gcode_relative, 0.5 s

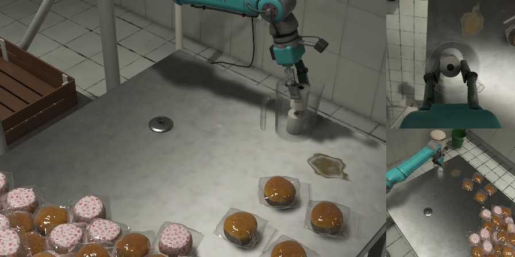R 1173 140 141, 35 6 -93, 15 -99 0, 44. Camera 1850 -1048 1093, -51 59 -63, 75 66 0

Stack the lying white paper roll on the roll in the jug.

G91 G1 X-0.5 Y-0.2 Z-25.5 A0.0 B0.0 C0.0 S32.1
